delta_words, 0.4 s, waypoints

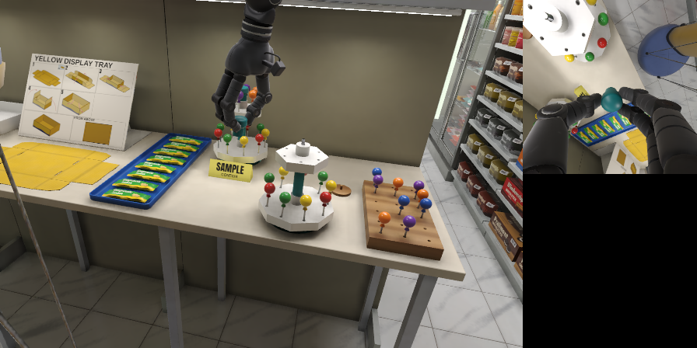R -33 251 744, -14 98 10, -74 -4 -68, 24, tips 0 -23 175, 15 24 177, -15 23 177. Base. Camera 464, 2 46 89, 100 -5 0

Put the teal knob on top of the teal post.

R right 112 up 37 near 13 tipnear 1 cw 6 tipright 4 close 15t500525489i500478492m500479492 B500500500
